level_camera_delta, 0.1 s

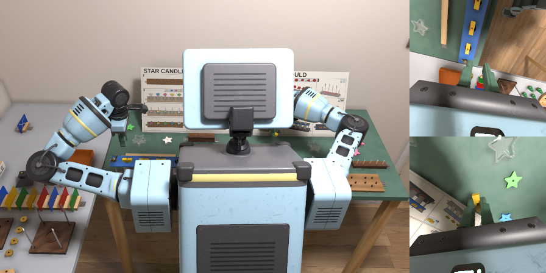R 319 1075 1180, -1 100 -1, -61 -1 -79, 12. L -280 912 946, -1 100 0, 2 0 -100, 21. Base. Camera 1164, 1 68 73, 100 -1 0

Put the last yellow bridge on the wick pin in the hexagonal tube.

R497498499500500499488 L497500497500500500500 B482519549
